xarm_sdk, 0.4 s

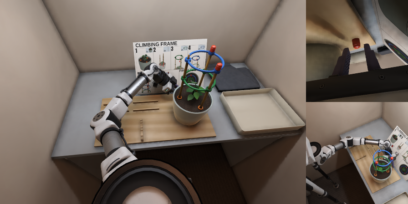R 787 -224 848, -19 -74 -64, 97 -25 0, 30. Camera 245 -7 1462, 62 -6 -78, -10 -100 0
arm.set_servo_cartesian([786.5, -224.4, 847.5, 180.0, 49.9, 75.7])
arm.set_gripper_position(234)

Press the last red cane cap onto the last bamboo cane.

arm.set_servo_cartesian([782.0, -243.2, 831.6, 179.9, 49.9, 75.7])
